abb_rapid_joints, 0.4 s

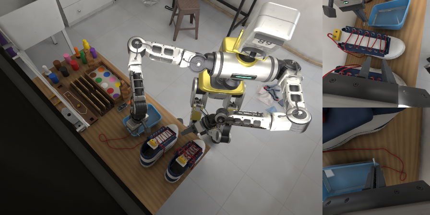R joints 41 102 -60 113 80 -63 -33, 330 -499 860, 16 -13 -98, 76 -61 21, 3. L joints 98 -6 -107 98 65 -33 -15, 334 -242 918, 14 -68 -71, -62 50 -61, 28. Torso joints 370. Base. Camera 731 -383 1859, -49 1 -87, -8 100 5
T_ROB_R: MoveAbsJ [40.7,101.7,-59.7,113.3,80.4,-62.9,-33.0], vmax, fine, tool0;
T_ROB_R: g_MoveTo 3.2;
T_ROB_L: MoveAbsJ [98.4,-6.3,-107.5,98.1,64.7,-32.9,-15.4], vmax, fine, tool0;
T_ROB_L: g_MoveTo 28.1;
Set_torso [370.0];
Set_base [0.0,0.0,0.0];

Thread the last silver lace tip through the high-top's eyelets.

T_ROB_R: MoveAbsJ [41.5,94.8,-55.9,111.3,77.7,-68.6,-33.4], vmax, fine, tool0;
T_ROB_R: g_MoveTo 0.2;
T_ROB_L: MoveAbsJ [97.9,-2.5,-107.5,101.0,61.1,-34.6,-11.7], vmax, fine, tool0;
Set_base [0.0,0.0,-3.7];
